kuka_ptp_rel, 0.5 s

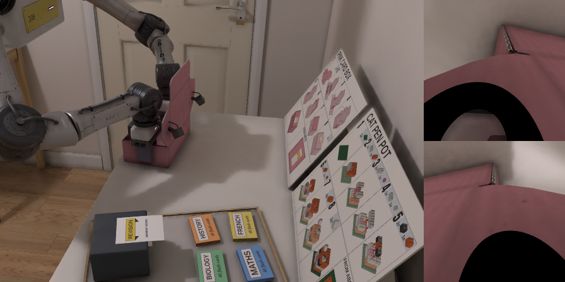R joints 36 41 -59 106 51 -92 60, 446 -213 831, 0 0 -100, -12 -99 0, 27. L joints 55 13 -84 86 56 -85 66, 468 -14 820, 0 0 -100, -12 -99 0, 9. Torso joints 470. Base. Camera 729 -1199 1473, -9 86 -51, 99 12 3

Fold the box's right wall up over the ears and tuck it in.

R: PTP_REL {A1 0.01, A2 1.55, A3 0.73, A4 1.14, A5 1.05, A6 -0.35, A7 -0.59}
R: GRIP(12.5)
L: PTP_REL {A1 -0.01, A2 -0.12, A3 0.01, A4 -0.06, A5 0.00, A6 0.00, A7 0.04}
L: GRIP(8.3)
